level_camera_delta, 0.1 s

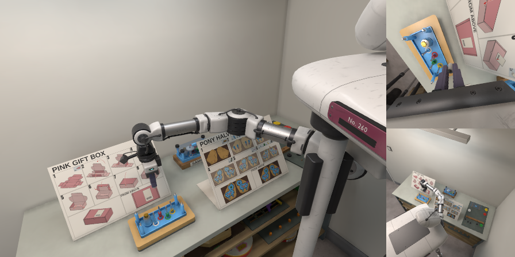R -213 575 661, 0 100 0, -39 0 92, 11. Base. Camera 730, -4 46 89, 100 9 0

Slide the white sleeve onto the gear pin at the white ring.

R501506439500492500489 B500500500
